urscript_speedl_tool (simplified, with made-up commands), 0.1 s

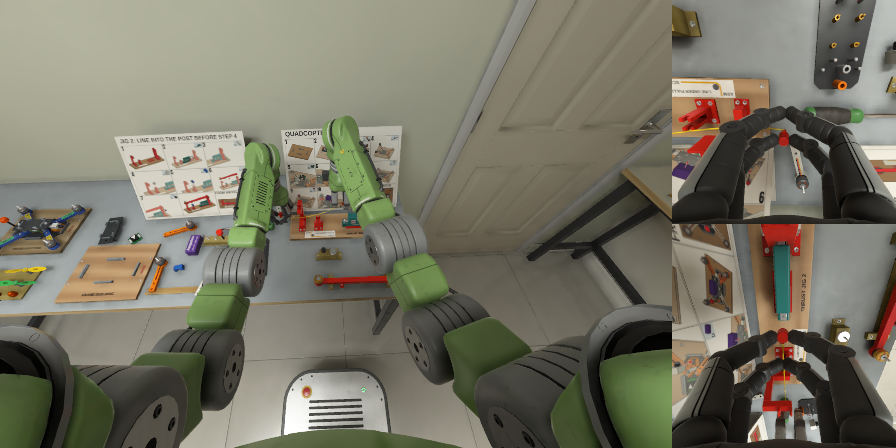R 13 605 530, 0 100 0, 5 0 -100, 9, tips 18 -14 146, 18 11 146, -18 4 146, -18 -7 146. L -194 664 512, 0 100 0, -100 0 -4, 0, tips 18 8 146, 18 -5 146, -18 -13 146, -18 14 146. Base. Head -2 54. Camera 747, 0 81 59, 100 0 0

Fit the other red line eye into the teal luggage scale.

right: speedl(in_tool([0.005, 0.000, 0.066, 0.00, 0.00, 0.00]), a=5)
right: rq_move(255)
right: set_thumb([0.000, 0.000, 0.000])
right: set_index([0.000, 0.000, 0.000])
right: set_middle([0.000, 0.000, 0.000])
right: set_ring([0.000, 0.000, 0.000])
left: speedl(in_tool([0.004, 0.008, 0.011, 0.04, 0.00, -0.04]), a=5)
left: rq_move(255)
left: set_thumb([0.000, 0.000, 0.000])
left: set_index([0.000, 0.000, 0.000])
left: set_middle([0.000, 0.000, 0.000])
left: set_ring([0.000, 0.000, 0.000])
set_base([0.000, 0.000, 0.00])
set_head([0.00, 0.00])
